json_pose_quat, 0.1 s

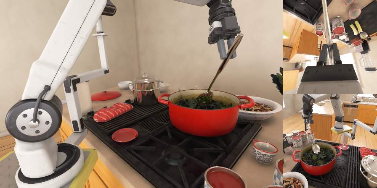R 565 179 315, 4 -43 -90, 100 9 0, 15. Camera 358 -278 342, -9 96 -27, 99 8 -7
{"arm": {"position": [0.565, 0.179, 0.315], "rotation": [0.161, 0.659, 0.720, -0.148], "gripper": 0.015}}

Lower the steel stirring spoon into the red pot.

{"arm": {"position": [0.563, 0.194, 0.296], "rotation": [0.160, 0.659, 0.720, -0.147], "gripper": 0.001}}
